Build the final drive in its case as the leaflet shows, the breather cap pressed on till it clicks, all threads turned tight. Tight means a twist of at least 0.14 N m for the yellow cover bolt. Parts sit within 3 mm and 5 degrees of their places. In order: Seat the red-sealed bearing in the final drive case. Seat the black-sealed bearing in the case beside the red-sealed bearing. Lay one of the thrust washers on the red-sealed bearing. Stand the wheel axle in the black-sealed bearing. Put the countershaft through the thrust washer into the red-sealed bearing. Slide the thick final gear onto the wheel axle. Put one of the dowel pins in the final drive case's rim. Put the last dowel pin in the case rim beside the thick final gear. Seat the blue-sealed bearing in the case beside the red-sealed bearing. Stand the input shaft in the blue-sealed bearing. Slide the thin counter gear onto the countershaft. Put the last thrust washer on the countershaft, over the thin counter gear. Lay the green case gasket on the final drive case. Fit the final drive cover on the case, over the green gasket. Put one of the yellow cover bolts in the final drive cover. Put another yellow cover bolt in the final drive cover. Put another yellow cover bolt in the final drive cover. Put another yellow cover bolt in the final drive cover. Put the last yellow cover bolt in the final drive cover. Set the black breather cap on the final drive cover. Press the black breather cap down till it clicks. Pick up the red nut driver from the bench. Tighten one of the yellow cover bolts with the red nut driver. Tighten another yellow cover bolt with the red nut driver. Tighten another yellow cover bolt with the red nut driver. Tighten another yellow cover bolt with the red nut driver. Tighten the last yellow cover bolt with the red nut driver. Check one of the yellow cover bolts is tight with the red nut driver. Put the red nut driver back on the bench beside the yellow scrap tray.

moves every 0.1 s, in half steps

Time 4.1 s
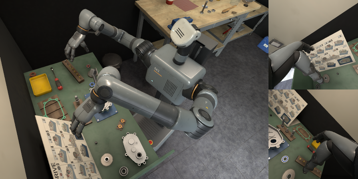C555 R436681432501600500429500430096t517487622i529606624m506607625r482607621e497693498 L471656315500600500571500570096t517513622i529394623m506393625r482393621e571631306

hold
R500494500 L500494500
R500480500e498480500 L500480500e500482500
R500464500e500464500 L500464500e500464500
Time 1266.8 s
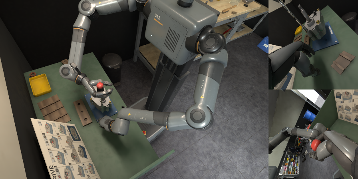C555 R488668365598500519517536409008t516533624i525559625m506557625r486561621e454623456 L488734340500600500579500438058t516491624i527416625m506416625r487460567e578636314

Rt501506499i499493499m500494499
Rt501508499r501493499
Rt501510499r501493499
Rt502508499i500499500
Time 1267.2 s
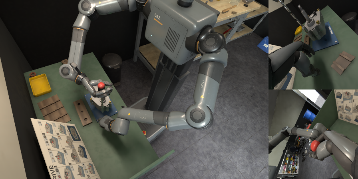C555 R488668365598501519518536408001t515534625i524552624m506551624r486558622e454623456 L488734341500600500579500438058t516491624i527416625m506416625r487460567e578636314

Rt502507498i500498500m500499500
R502504504506502498500t504514496i499494498m500497499r501492499
Rt504519493i499490496m500495498r501494498
Rt503520493m500496498
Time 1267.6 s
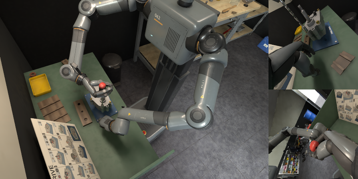C555 R489669365598500519518536408000t516538624i524549624m506549624r487555622e454623456 L488734341500600500579500438058t516491624i527416625m506416625r487460567e578636314

Rt503517494
Rr500496498
Rt500507498i499487495
Rm500503501r500497499
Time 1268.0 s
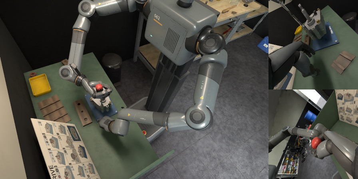C555 R488669364598502519518533407000t518549619i524556626m506543621r487556621e454624456 L488734340500600501579500438058t516491624i527416625m506416625r487460567e578636314

hold
Rr500497499
hold
Rr500496498
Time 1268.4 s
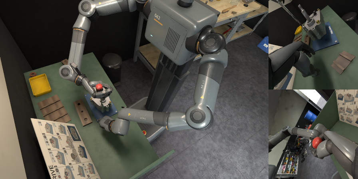C555 R488669364598502520518533407000t518549620i524557626m506543621r486559622e454624456 L488734340500600501579500438058t516491624i527416625m506416625r487460567e578636314

hold
Rr500497499
Rr500498499
hold
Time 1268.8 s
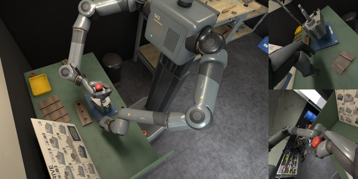C555 R488669364598502519518533407000t519550619i524558626m506543621r486560621e454624456 L488734340500600501579500438058t516491624i527416625m506416625r487460567e578636314

R505496508514506497500
R503496508512520497500r500498500
R504496506510534497500r500499500
R502498504512540497500
